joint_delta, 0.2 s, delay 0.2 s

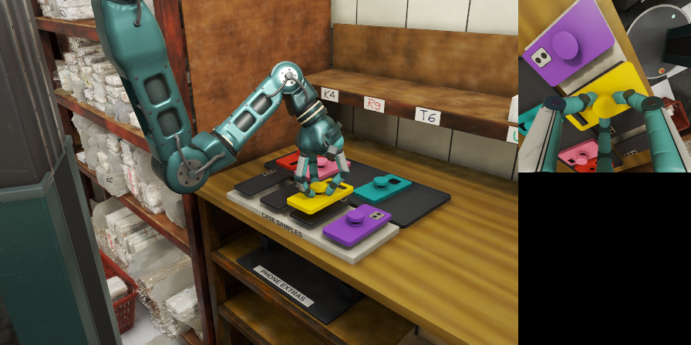R joints -21 4 120 -31 -96 -138, 415 67 87, 0 0 -100, -84 54 0, 26, tips 0 -21 151, 19 11 151, -18 11 151. Torso joints 706. Base. Camera 149 -747 529, 15 89 -42, 98 -19 -6

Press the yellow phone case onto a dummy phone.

R497477450497564540485t500522488i473485482m527484482 B500500500
